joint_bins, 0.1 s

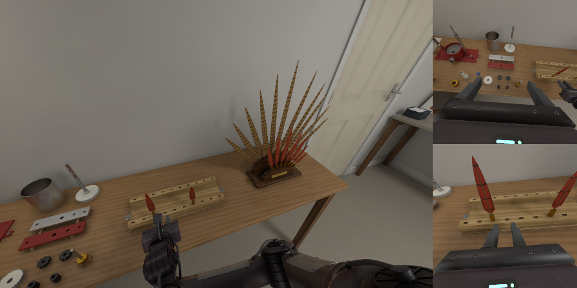R joints 30 7 -86 93 78 -59 -171, 506 50 63, 87 0 -50, 0 -100 0, 26. L joints 118 117 -79 138 -81 2 112, 387 419 326, 71 0 -71, 0 -100 0, 100. Torso joints 698. Base. Head -20 35. Camera 136 -27 645, 77 -28 -58, -34 -94 0

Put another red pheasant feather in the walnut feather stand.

134 123 126 118 119 124 141 61 128 128 128 128 128 128 128 233 128 128 128 128 128 128
